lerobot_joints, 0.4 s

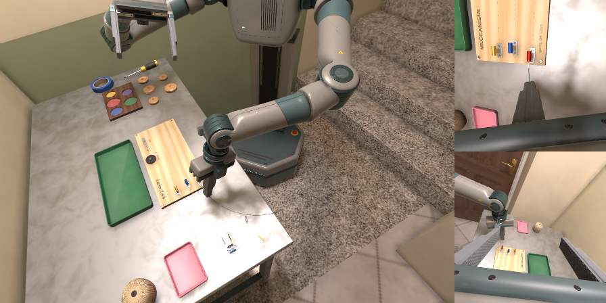R joints 72 41 -35 130 -120 87 19, 627 -139 1224, 75 47 -46, 63 -71 32, 128. L joints 78 17 -80 67 -107 73 -69, 793 55 863, 25 -19 -95, -84 44 -31, 0. Torso joints 678. Camera 1055 316 1529, -52 -32 -79, -40 91 -10
{"right_j1.pos": 72.2, "right_j2.pos": 41.0, "right_j3.pos": -35.5, "right_j4.pos": 130.3, "right_j5.pos": -119.8, "right_j6.pos": 86.9, "right_j7.pos": 19.1, "right_grip.pos": 100, "left_j1.pos": 77.9, "left_j2.pos": 17.3, "left_j3.pos": -80.4, "left_j4.pos": 67.0, "left_j5.pos": -106.6, "left_j6.pos": 73.1, "left_j7.pos": -69.0, "left_grip.pos": 0, "t1.pos": 678.2}

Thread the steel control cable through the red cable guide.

{"right_j1.pos": 72.2, "right_j2.pos": 41.0, "right_j3.pos": -35.5, "right_j4.pos": 130.3, "right_j5.pos": -119.8, "right_j6.pos": 86.9, "right_j7.pos": 19.1, "right_grip.pos": 100, "left_j1.pos": 77.9, "left_j2.pos": 16.5, "left_j3.pos": -81.3, "left_j4.pos": 70.6, "left_j5.pos": -107.7, "left_j6.pos": 73.6, "left_j7.pos": -67.3, "left_grip.pos": 0, "t1.pos": 678.2}
